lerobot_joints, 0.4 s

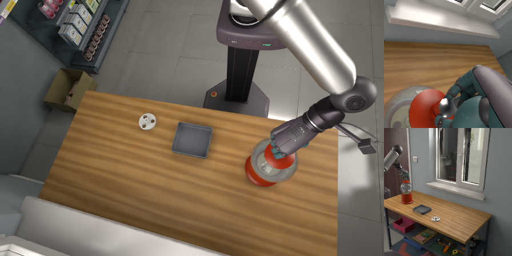R joints 5 47 53 93 103 -78 -58, 553 175 320, 0 0 -100, 67 -74 0, 12, tips 16 27 124, 15 65 125, 7 43 69, -10 40 61, -21 40 55. Torso joints 839. Base. Camera 735 28 939, -31 -20 -93, -23 96 -14
{"j1.pos": 4.7, "j2.pos": 46.8, "j3.pos": 53.3, "j4.pos": 93.4, "j5.pos": 102.7, "j6.pos": -78.0, "j7.pos": -58.4, "grip.pos": 13, "thumb_x.pos": 16.1, "thumb_y.pos": 26.7, "thumb_z.pos": 123.8, "index_x.pos": 15.4, "index_y.pos": 64.8, "index_z.pos": 125.3, "middle_x.pos": 6.7, "middle_y.pos": 43.3, "middle_z.pos": 69.4, "ring_x.pos": -9.8, "ring_y.pos": 40.0, "ring_z.pos": 61.1, "little_x.pos": -20.9, "little_y.pos": 39.7, "little_z.pos": 55.3, "t1.pos": 839.3, "forward.pos": 0.0, "left.pos": 0.0, "turn_left.pos": 0.0}

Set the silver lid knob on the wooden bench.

{"j1.pos": 25.8, "j2.pos": 43.9, "j3.pos": 63.8, "j4.pos": 107.6, "j5.pos": 89.9, "j6.pos": -43.9, "j7.pos": -99.3, "grip.pos": 0, "thumb_x.pos": 15.6, "thumb_y.pos": 37.8, "thumb_z.pos": 121.0, "index_x.pos": 16.6, "index_y.pos": 54.0, "index_z.pos": 122.5, "middle_x.pos": 6.8, "middle_y.pos": 43.4, "middle_z.pos": 65.0, "ring_x.pos": -9.8, "ring_y.pos": 40.5, "ring_z.pos": 57.8, "little_x.pos": -21.0, "little_y.pos": 40.1, "little_z.pos": 52.9, "t1.pos": 838.4, "forward.pos": -0.1, "left.pos": 0.0, "turn_left.pos": 0.0}
